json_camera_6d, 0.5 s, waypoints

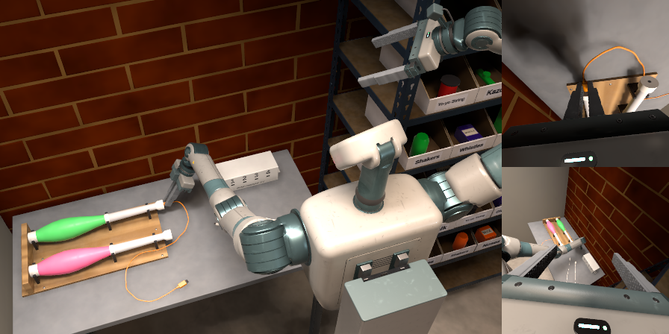R 289 -253 1236, -72 12 68, 35 -79 51, 128. L -320 133 1999, -48 71 52, 31 69 -65, 11. Base. Camera 1600, -2 -69 -73
{"right": {"position": [0.289, -0.253, 1.236], "rotation": [-0.598, -0.607, -0.524, 0.351, -0.786, 0.510], "gripper": 0.128}, "left": {"position": [-0.320, 0.133, 1.999], "rotation": [0.819, 0.151, 0.553, 0.314, 0.689, -0.654], "gripper": 0.011}, "base": [0.000, 0.000, 0.000]}

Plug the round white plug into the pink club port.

{"right": {"position": [0.290, -0.253, 1.236], "rotation": [-0.598, -0.607, -0.524, 0.351, -0.785, 0.510], "gripper": 0.128}, "left": {"position": [-0.319, 0.133, 1.999], "rotation": [0.816, 0.149, 0.559, 0.321, 0.688, -0.651], "gripper": 0.036}, "base": [0.000, 0.000, 0.000]}
